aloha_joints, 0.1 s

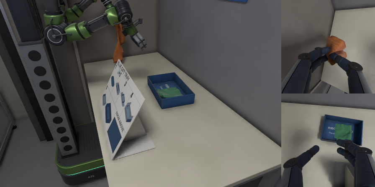R joints 15 -12 123 44 -99 66, 463 -224 296, 50 0 -87, 16 -98 9, 42, tips 0 -30 145, 12 29 147, -12 29 146. L joints 1 -15 138 16 -100 90, 425 254 356, 38 41 -83, 14 -91 -39, 0, tips 0 10 145, 12 -4 146, -12 -5 146. Torso joints 842. Base. Camera 156 -1223 625, 24 81 -53, 95 -30 -4
[0.022, -0.256, 2.410, 0.285, -1.745, 1.568, 0.00, 0.000, 0.010, 0.145, 0.012, -0.004, 0.146, -0.012, -0.005, 0.146, 0.254, -0.213, 2.150, 0.766, -1.724, 1.156, 0.33, 0.000, -0.030, 0.145, 0.012, 0.029, 0.147, -0.012, 0.029, 0.146, 0.842, 0.000, 0.000, 0.000]

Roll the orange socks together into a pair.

[-0.058, -0.269, 2.388, 0.254, -1.700, 1.618, 0.00, 0.000, -0.004, 0.138, 0.012, 0.006, 0.141, -0.012, 0.006, 0.141, 0.254, -0.213, 2.150, 0.766, -1.724, 1.156, 0.34, 0.000, -0.031, 0.146, 0.012, 0.029, 0.147, -0.012, 0.030, 0.147, 0.842, 0.000, 0.000, 0.000]
